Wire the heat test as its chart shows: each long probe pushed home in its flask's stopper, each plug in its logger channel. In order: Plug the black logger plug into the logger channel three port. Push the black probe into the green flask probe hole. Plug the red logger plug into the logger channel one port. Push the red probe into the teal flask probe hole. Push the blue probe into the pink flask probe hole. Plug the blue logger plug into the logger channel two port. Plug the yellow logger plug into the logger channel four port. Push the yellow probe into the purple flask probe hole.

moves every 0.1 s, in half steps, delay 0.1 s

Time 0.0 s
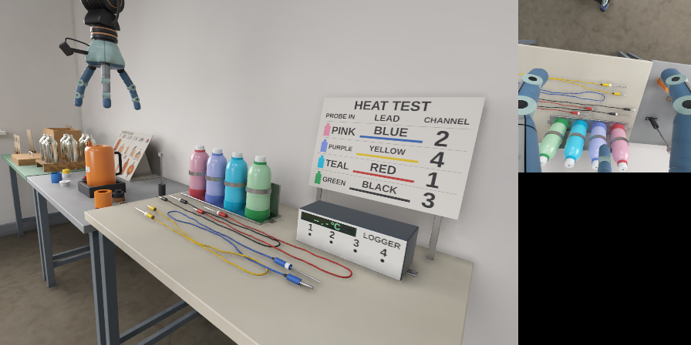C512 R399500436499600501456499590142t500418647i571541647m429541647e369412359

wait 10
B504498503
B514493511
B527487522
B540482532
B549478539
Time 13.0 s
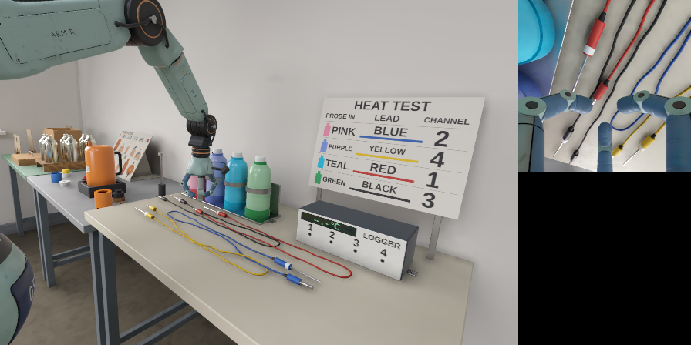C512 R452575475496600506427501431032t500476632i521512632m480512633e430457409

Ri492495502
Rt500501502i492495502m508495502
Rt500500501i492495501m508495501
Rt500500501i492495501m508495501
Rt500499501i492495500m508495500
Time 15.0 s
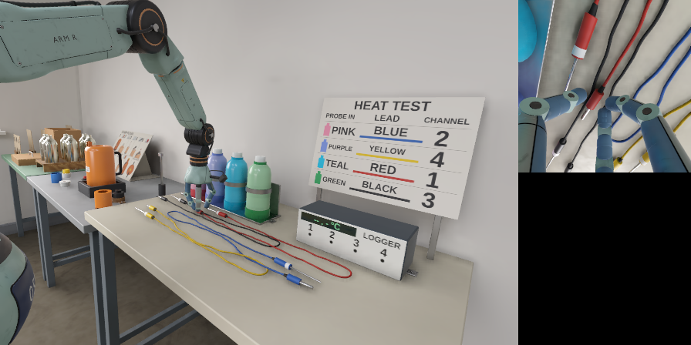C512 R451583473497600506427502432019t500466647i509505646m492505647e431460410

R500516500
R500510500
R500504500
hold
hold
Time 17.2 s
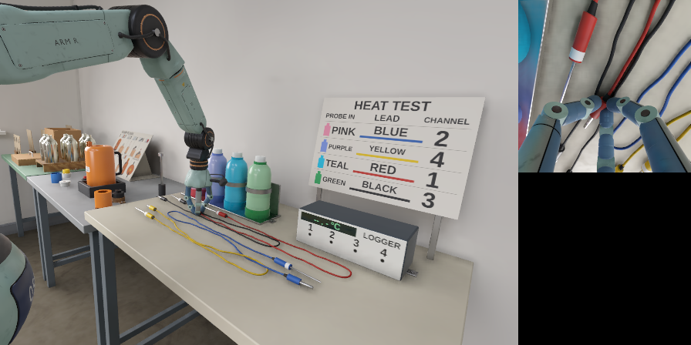C512 R451585474498600506427503432007t500487646i507507648m493507647e431462411

R508466490500506502500
R523450475500512500500
R538442458498520502500t500490505i499501499m500501500
R555448440496530502500
R542470456498522502500t500491505
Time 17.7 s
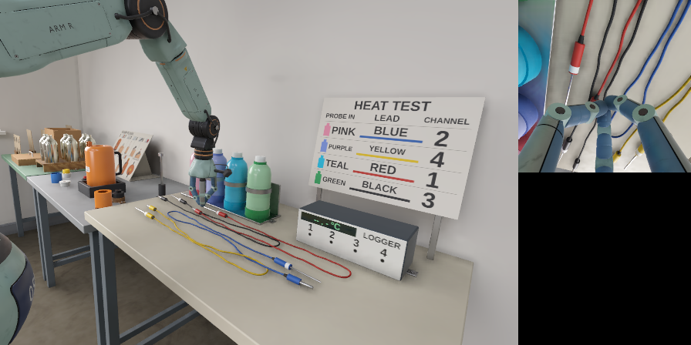C512 R457574467497600506419501441000t500493643i508503648m492504647e433454406

R517492483m501500500
hold
R498500502
hold
hold
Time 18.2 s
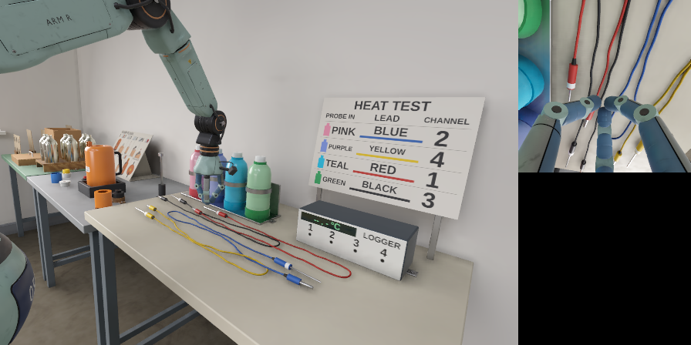C512 R461572463497600506415500447004t500486647i508504647m493504647e435450402

R500500500
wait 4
R498498500i501501499m499501499
R492486498500498500500t500495494i513508486m486508486
R482474499500496500500t500489486
R471466517500490500500t500490487
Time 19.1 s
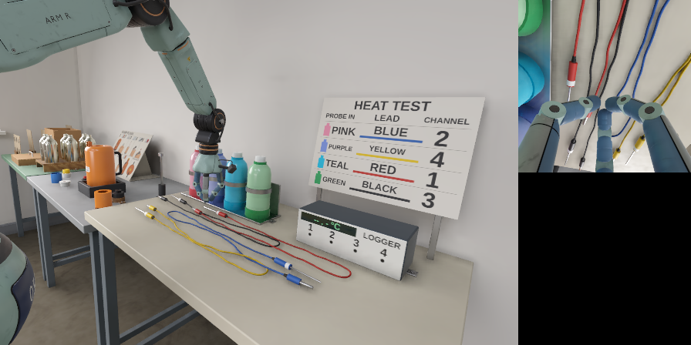C512 R460570462497600506416500446011t500485644i511506640m489506640e434449401

R462468536502484500500m493504496
R464496552502482498500t500499496i503502499
R474526553500482498500t500499499
R484542537500488500500
R493542518
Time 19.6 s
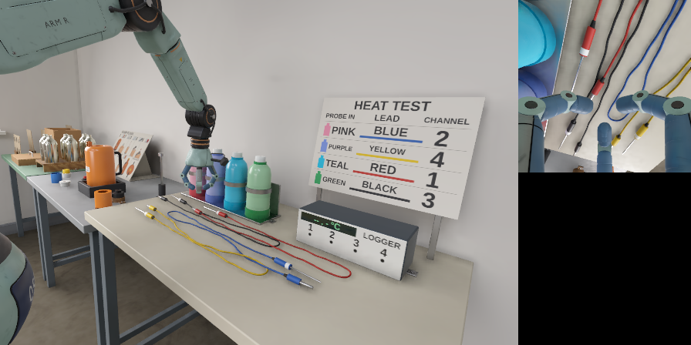C512 R451569473497600506425501434032t500476632i521512633m479512633e429450405

R498532506502498500500
R498522502
R500510502
hold
hold
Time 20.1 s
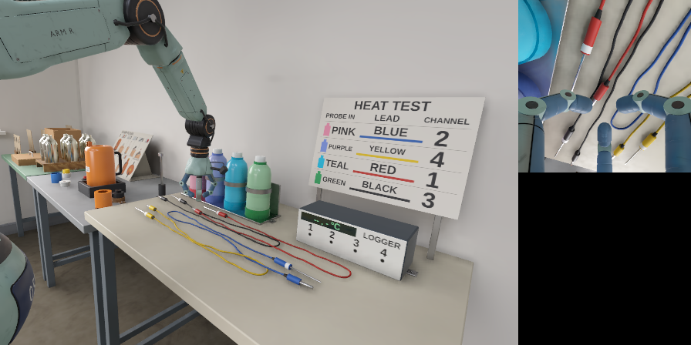C512 R451575475497600506426502433032t500476633i521512633m479512633e430456408

hold
Rt500501504i492496503m508496503
hold
Ri492496502m508496502
Ri492495502m508495502
Rt500500501i492495501m508495501
Ri492495501m508495501
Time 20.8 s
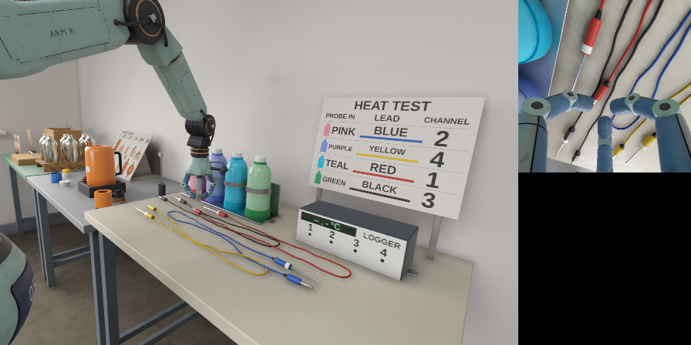C512 R451575475497600507425502433019t500477637i512507636m487508636e430456408

Ri492495500m508495500
Rt500499501i494496501m507496501
Ri496498502m504498502
Rt500499501i498500503m502500503
Rt500499502i499502504m500501504
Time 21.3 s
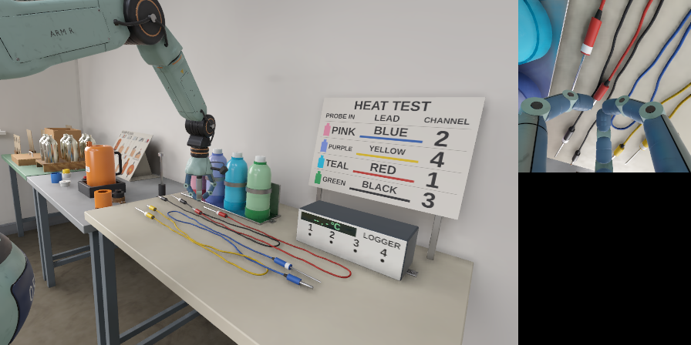C512 R451575475497600507425502433009t500476638i506502640m494502640e430456408

Ri501502504m499502504
Rt500499502i502502504m498502504
R498504498t500496503
R496510496t500491506
R496518496
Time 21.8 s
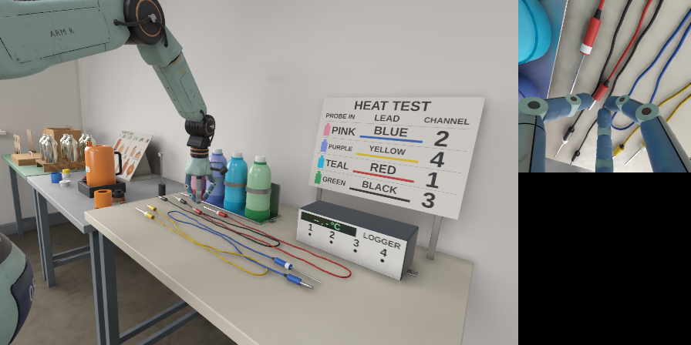C512 R451576474497600507425502433015t500473642i509504647m491505647e430456408

R496524496500502500500
R494528496
R494532496
R498530498
R500522498
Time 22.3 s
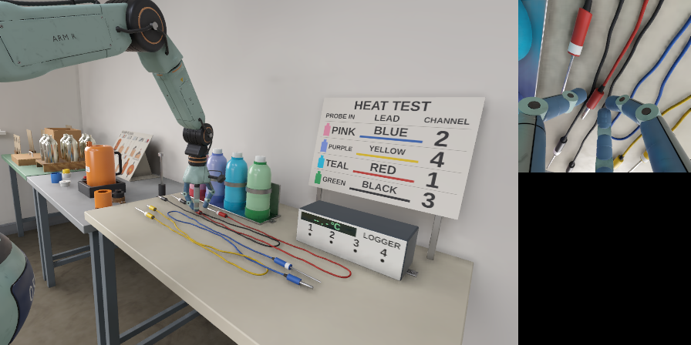C512 R449583473497600506425502434020t500466646i509505647m491505647e430459410

R500514500
R500510500
hold
hold
hold
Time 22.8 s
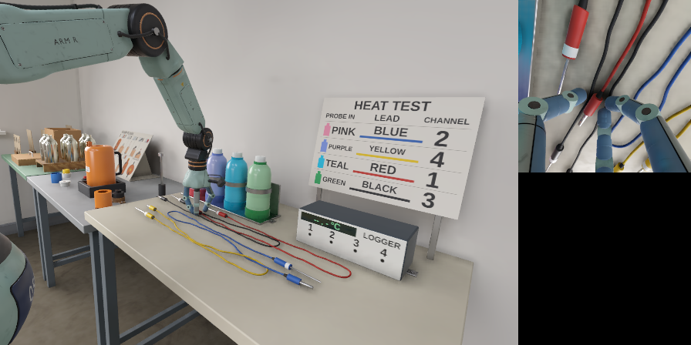C512 R450585473497600506425502434020t500466646i508504647m491505647e431462411

R500504500
R500506500
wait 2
Rt500513502i499500500m502499500
hold
Rt500515501
Rt500512498
Rt500513497m503499499
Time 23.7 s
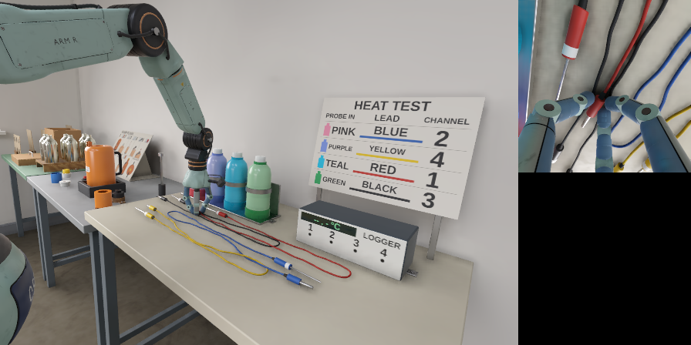C512 R450585473497600507425502434012t500478648i508504646m491504647e431462411

Rt500518494i497499500m505498498
Rt500521492i496498500m506497497
Rt500523490i495496499m508495496
Rt500523488i494493498m509491494
Rt500521487i493488496m508487493
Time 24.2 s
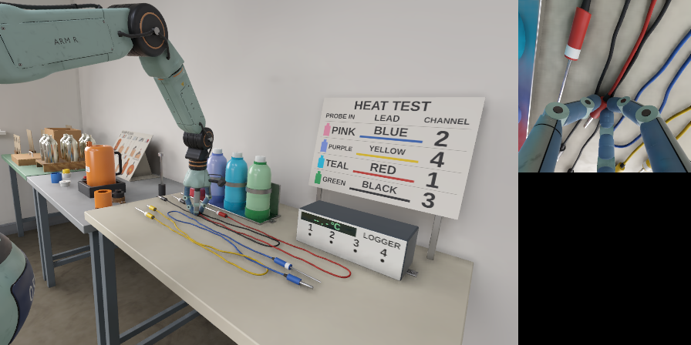C512 R450585473497600507425502434008t500487648i508508648m493508648e431462411

hold
R496510498
hold
R498502498498502502500
R502484496
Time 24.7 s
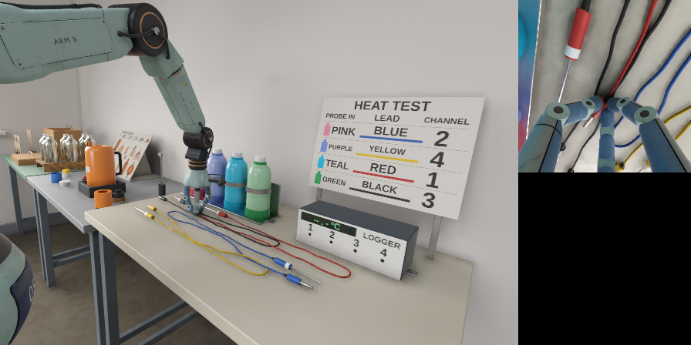C512 R450585473497600507425502434006t500488646i507508649m493508647e431462411

R511466488500506500500
R525448475500514500500t500488505i500499497m499497500
R540444458498522502500t500489505i500500498m499498500
R546454448496526502500t500491504m499499500
R529478467498516502500
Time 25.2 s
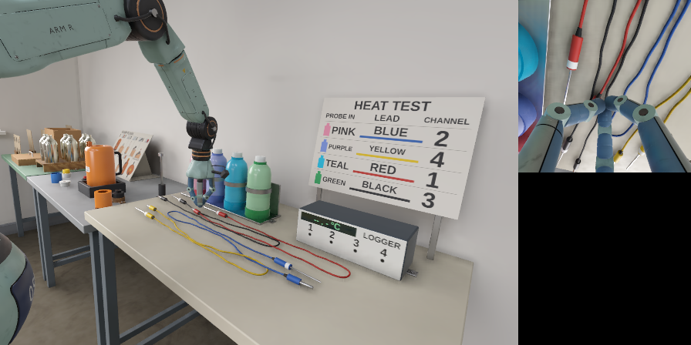C512 R455575468497600506419501442002t500489645i508503647m493504647e432453405

R508496490498506500500
hold
R500500502
hold
hold
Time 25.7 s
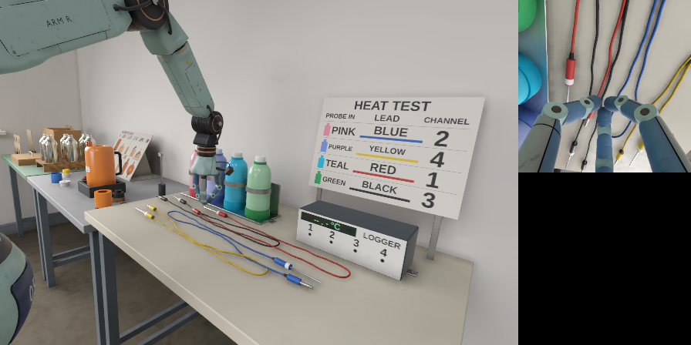C512 R459572464497600505414500449004t500486647i508504647m492504647e434450403

hold
hold
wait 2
R492488496t500499498i504503496m495503496
R482474497500498500500t500493491i515510489m485509489
R471462513502490500500t500489487m485509489
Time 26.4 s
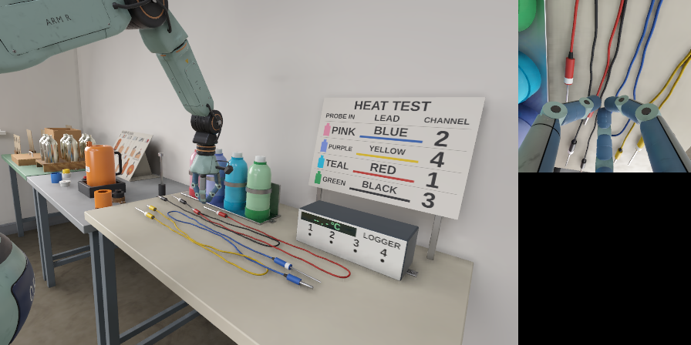C512 R458571463497600505414500448006t500486646i508504644m491505644e433450402

R467464533502484500500t500490490i512507492m489507492
R470492547502484498500i505503495m495503495
R476526547502486500500t500500497m499501497
R487542533502490500500t500500499i500500498
R493540518502494500500t500499500
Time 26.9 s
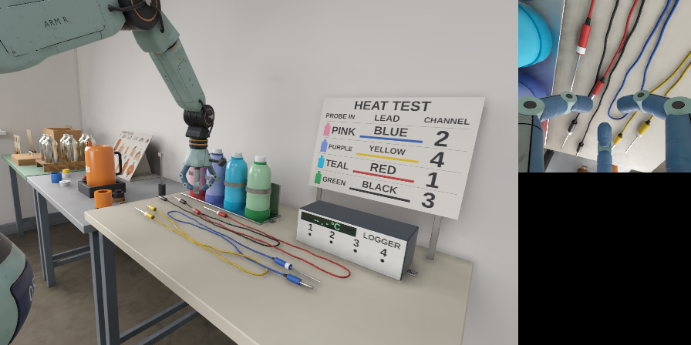C512 R450569473497600506422501438032t500476633i521512633m479512633e429450405

R498530506t500499500
R500520500
R500510500
hold
R500500500
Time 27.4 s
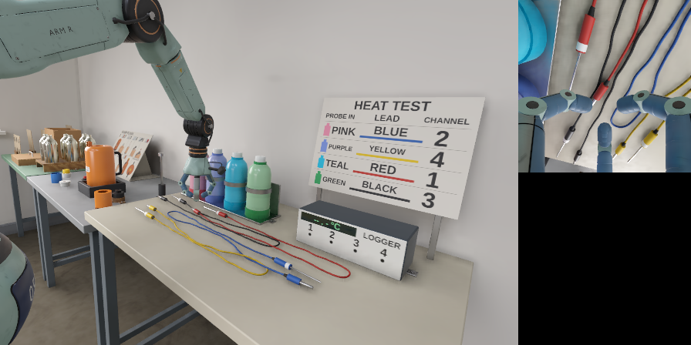C512 R450575474497600507423502437033t500476633i521512633m479512632e429455408

hold
Rt500502503i492495503m508495503
hold
hold
Rt500500502i492495502m508495502
Ri492495501m508495501
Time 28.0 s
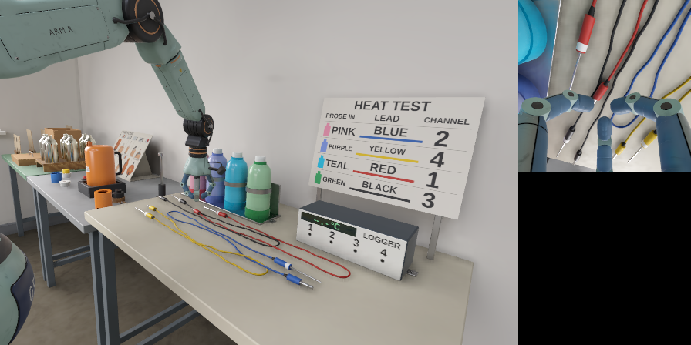C512 R450575474497600507423502437020t500477636i514508636m486508636e429455408

Ri492495501m508495501
Rt500499501i492495501m508495501
Rt500499501i493496501m507496501
Rt500499501i496498502m505498502
Rt500499501i498500503m502500503
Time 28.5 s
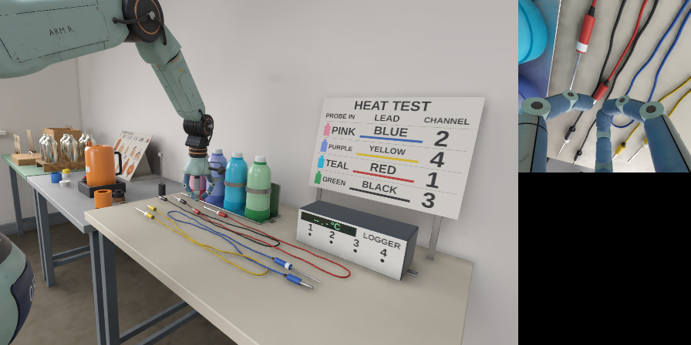C512 R450575474497600507423502437009t500476638i506502640m494502640e429455408

Ri500502504m500502504
Rt500499502i501502504m499502504
Rt500498503i502502504m498503504
Rt500496504
R498506500t500491506m499501501
R496510498
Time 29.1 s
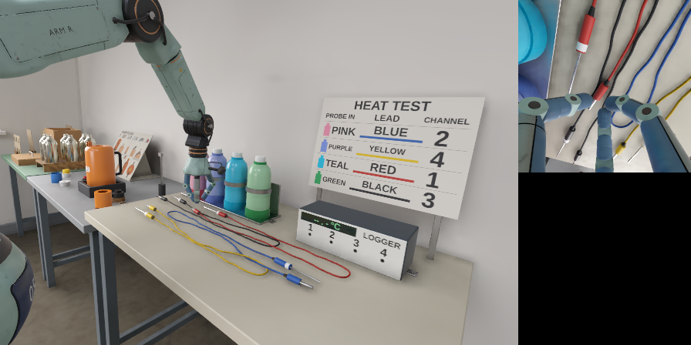C512 R450575474497600507423502437015t500474642i509504647m491505646e429455408

R496516496
R496522496
R496530496498502500500
R496534496
R498528498
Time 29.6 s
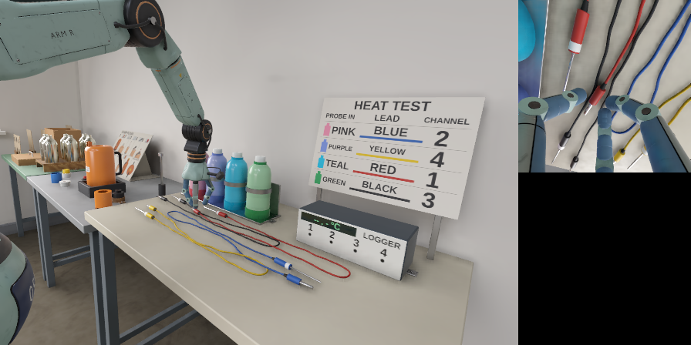C512 R449580473497600506422501437020t500466646i509504647m491505647e430458409

R498522498
R500516500
R500510502
R500504500
hold
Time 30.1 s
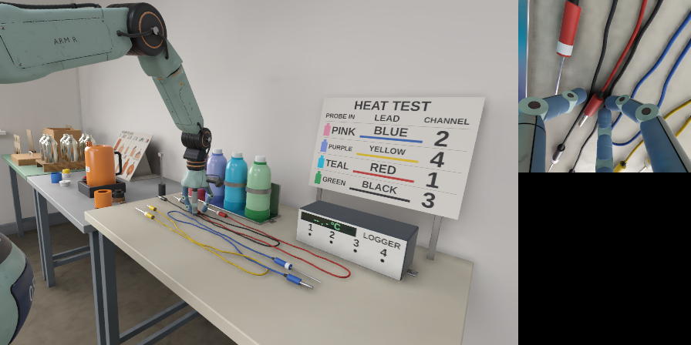C512 R448585473497600506422501437020t500466646i509505647m491505647e430461411

hold
Ri500501500
hold
R500504500
hold
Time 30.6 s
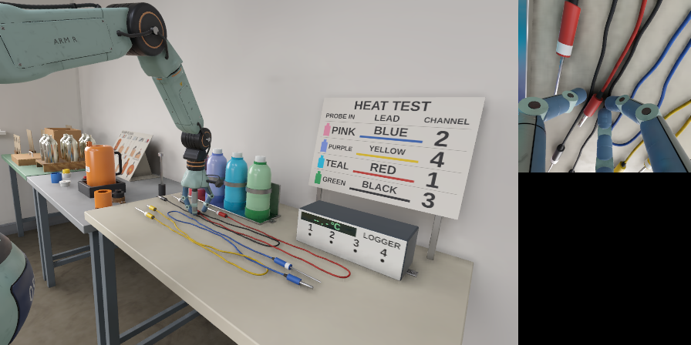C512 R448585473497600506422502437020t500466646i509504646m491505647e430461411

hold
R500504502t500510500i499500500m502499500
Rt500514501
Rt500514501
Rt500513500
Rt500511499i498500500
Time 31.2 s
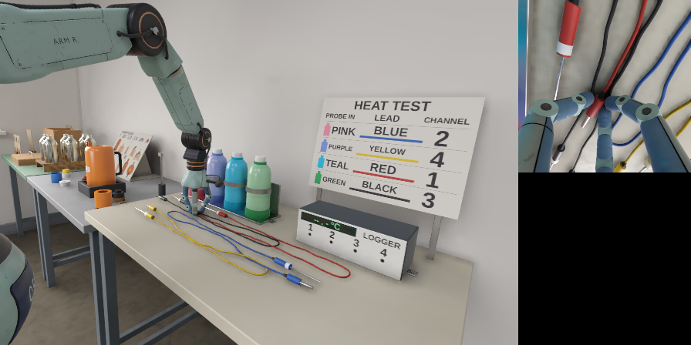C512 R448585473497600506422501437012t500478647i509504646m492505647e430462411

Rt500516497i497499500m502498499
Rt500519494i495498500m503496498
Rt500522491i494496499m504493497
Rt500522488i493492497m505490496
Rt500520486i493487495m505486495
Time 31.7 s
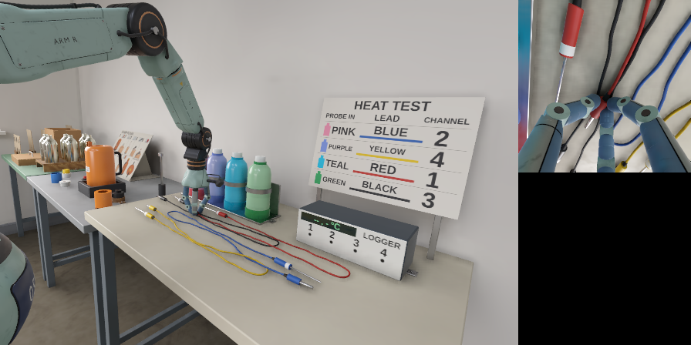C512 R449585473497600507422502437009t500486649i508509649m493508648e430461411

Rt500516488i492483492m506481494
hold
hold
hold
R504488498
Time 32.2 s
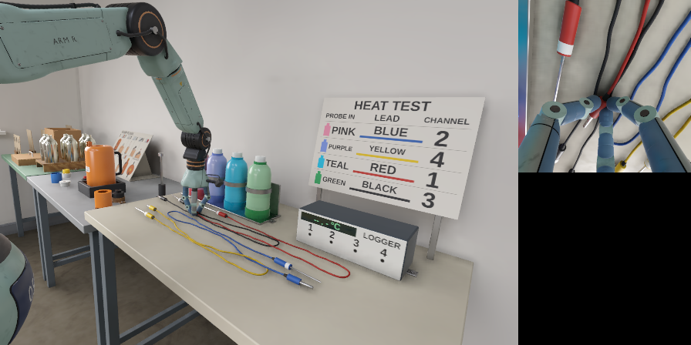C512 R448585473497600506422502437007t500486646i508507648m493506648e430461411

R510468494500504500500
R521452481500512500500t500497503i501501499m501500498
R534446463498518500500i501503500m501505499
R548450446496526502500t500495503
R538470460496520502500
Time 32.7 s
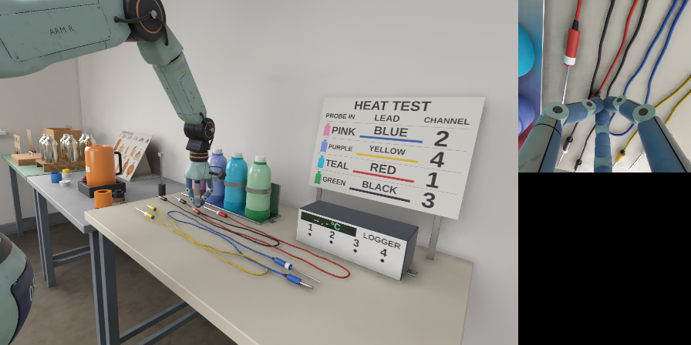C512 R453576469498600506418502443002t500489646i507503646m492502647e431454406

R515490485498508502500
R500500500
hold
R500500500
hold
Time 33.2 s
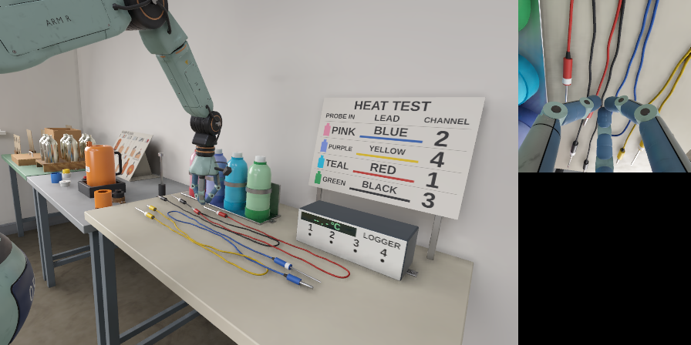C512 R458572463497600505413500451004t500486646i507504647m493504646e433450403

hold
R500500500
hold
R498496498t500498497i507505494m493504494
R492486496t500492489i515509488m485509488
R484472499502496500500t500489488m485509490
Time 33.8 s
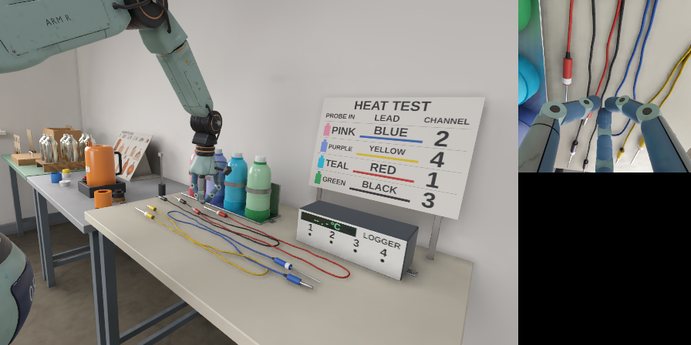C512 R457572463497600505413500451007t500486645i509505643m491505643e433450403

R475464517502490500500i510506492m490506492
R470466539502484498500t500495496i504502496
R474496551502482498500
R480528549502484500500t500500498
R491542532500490500500t500500499
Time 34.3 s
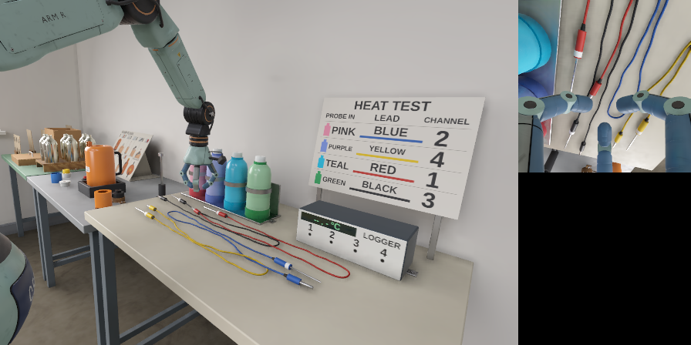C512 R451567471497600507419501441032t500476634i521512633m479512633e429448403

R495540516t500500499
R498530506
R500520502
hold
hold
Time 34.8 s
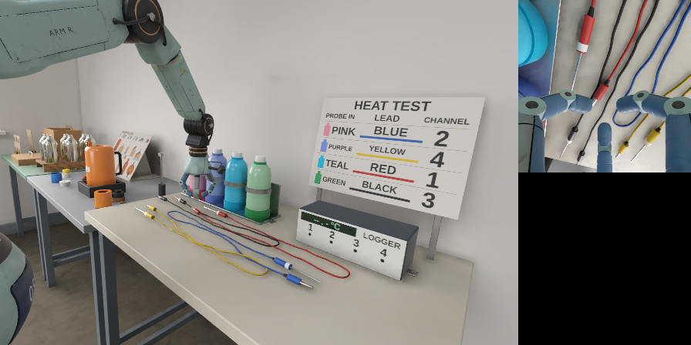C512 R450575475497600506421501439033t500476633i521512632m479512633e429456408

R500500498
hold
Rt500502503i492496502m508495502
hold
Ri492495503m508495503
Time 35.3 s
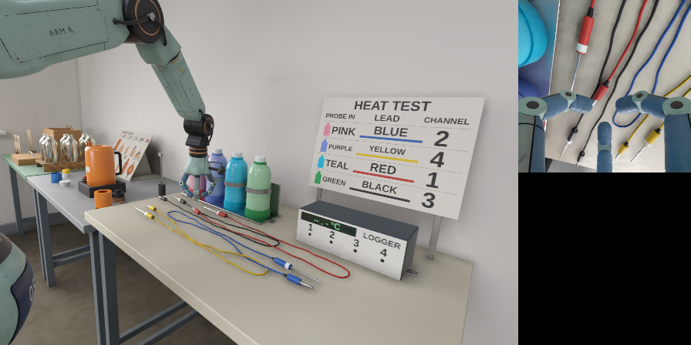C512 R450575474497600507421502439028t500476634i518511634m482511634e429456408

Rt500500502i492495502m508495502
Ri492495501m508496501
Ri492495501m508496501
Rt500499502i492495501m508495501
Ri493496501m507496501
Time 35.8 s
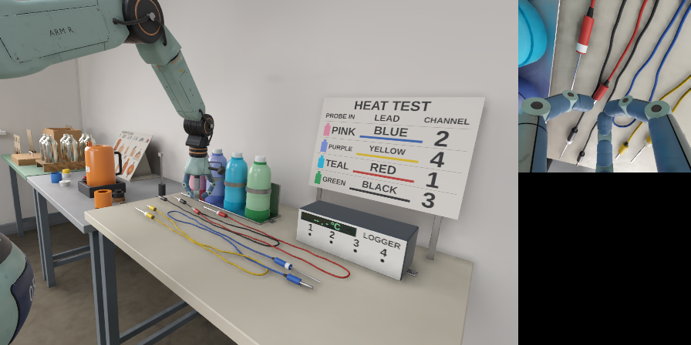C512 R450575474497600507421502439010t500477637i507504637m493504637e429456408

Ri496498502m504498502
Rt500499501i498500503m502500503
Ri500502504m501501504
Rt500499502i501502504m499502504
Rt500498502i502503504m499502503
R500502500t500496504
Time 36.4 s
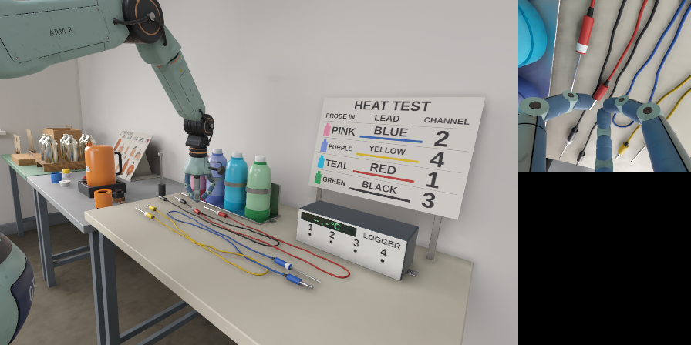C512 R450575474497600507421502439011t500475639i507503644m493503645e429456408

R498506500t500491506
R496512498
R494518496
R494524496
R494530496
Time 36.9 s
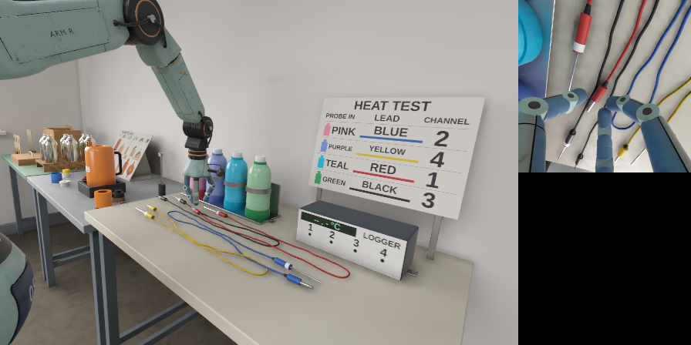C512 R449577474497600507421502439020t500466646i509505647m492505646e429457409

R496532498
R498528498
R500522498
R500514500
R500508502
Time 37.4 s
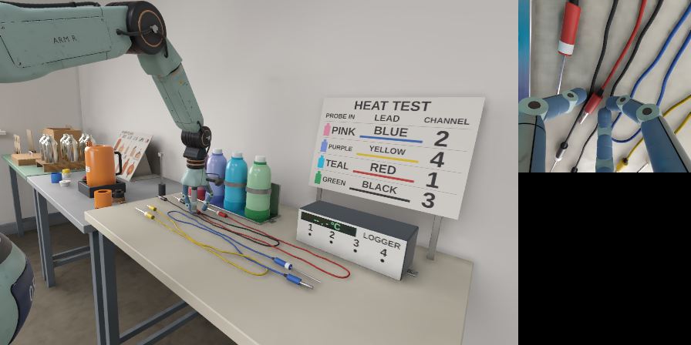C512 R448585473497600506421501439020t500466646i509505647m492505646e430461411

R500504500
hold
hold
hold
R500504500
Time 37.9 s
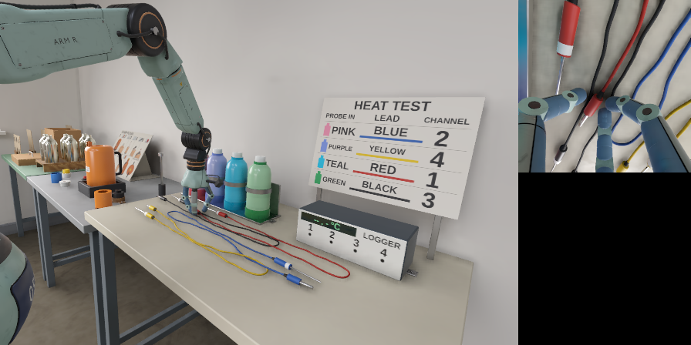C512 R448585473497600507421502439020t500466646i508505646m492505646e430462411

R500506500
hold
hold
Rt500510500i499499500m501499500
Rt500514502i499499501
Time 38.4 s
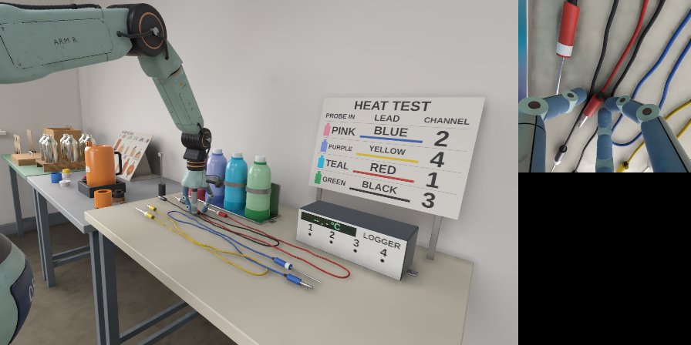C512 R448586473497600506421502439019t500466646i508505646m492505646e430462411

Rt500514501
Rt500513500
Rt500511498
Rt500517495i500499500m502499500
Rt500521493i500497500m503497500
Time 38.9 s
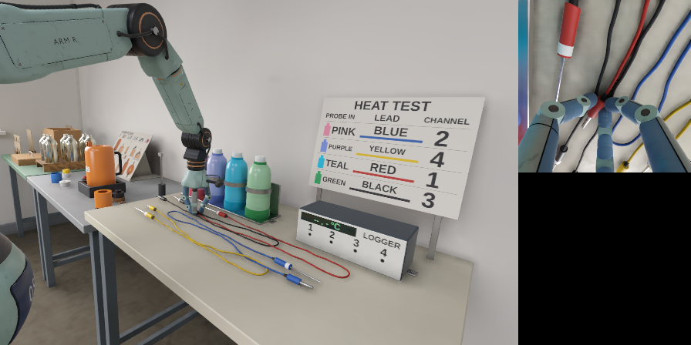C512 R449585473497600507421502439009t500481649i507505647m492506647e430462411

Rt500523490i500495500m504495499
R496508498500500500500t500524488i500492500m504492498
Rt500523485i500489498m504488496
hold
hold
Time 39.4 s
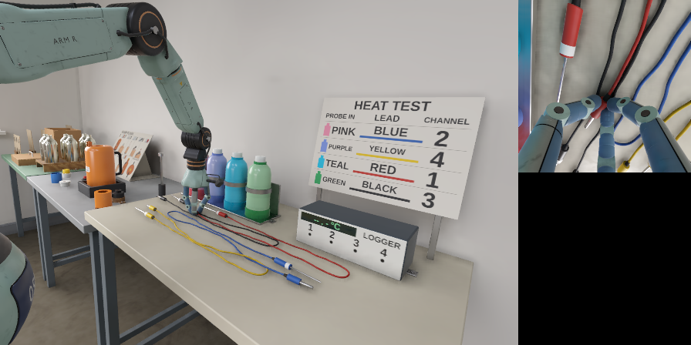C512 R449585473498600507421503439007t500487648i507508648m493508648e430461411

R500490496500502500500
R506468492500504500500
R521452479500510500500t500492504i497498498m500495497
R536444461498520502500m500498498
R550448444498528502500t500489506i497501499m500499499
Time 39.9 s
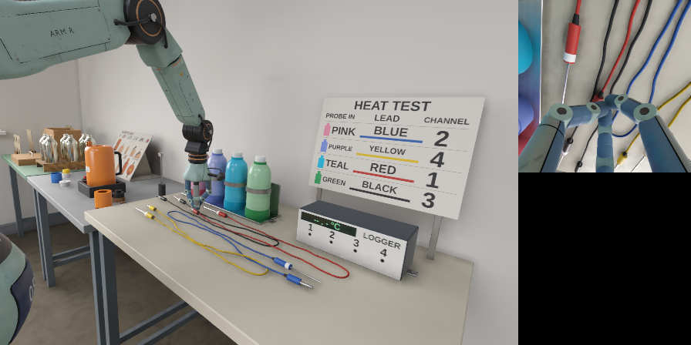C512 R452578470498600507417503444000t500494643i509503648m492504647e430456408

R550462446498528502500t500496502
R527482469498516502500
hold
hold
R500500500500500500500
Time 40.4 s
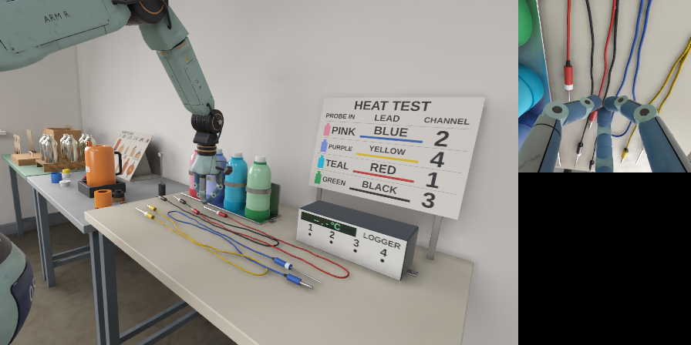C512 R459571462498600507410501457005t500486647i507504647m492504647e434448401

hold
hold
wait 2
R498498500t500500499i501501499m500501499
R490486498500498500500t500495493i514508486m487508486
R482472499500494500500t500489486
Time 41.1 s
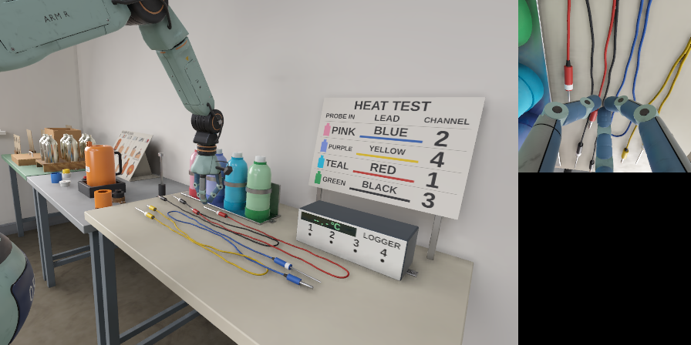C512 R459571462498600507410501457004t500486647i507504647m492504647e434448401

R469466519500484500500
R462472540500476498500i507504496
R466498555500474498500t500499496
R472526555500474500500t500500499
R482544539500482500500t500499500
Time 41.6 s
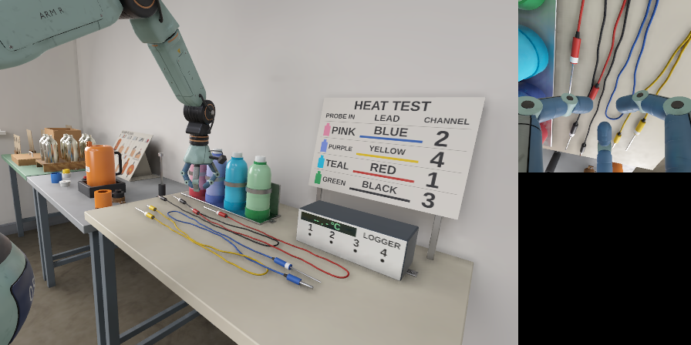C512 R452565468498600507418502443031t500476633i521512633m480512633e429446403

R491544520
R498534506502498500500
R500522502
hold
hold
